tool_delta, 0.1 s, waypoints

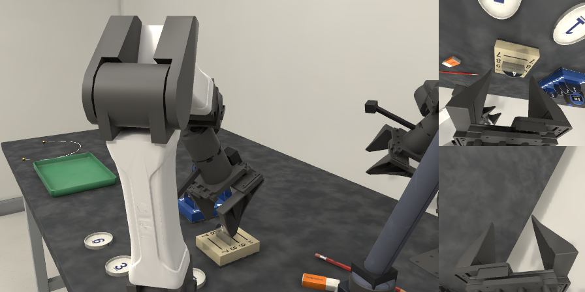R 363 326 921, -39 79 48, 24 -42 87, 75. L 3 373 687, 39 88 27, -57 1 82, 75. Camera 1241, 0 31 95, 100 -1 0

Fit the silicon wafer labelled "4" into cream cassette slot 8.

R500500500 L487501443501499500500
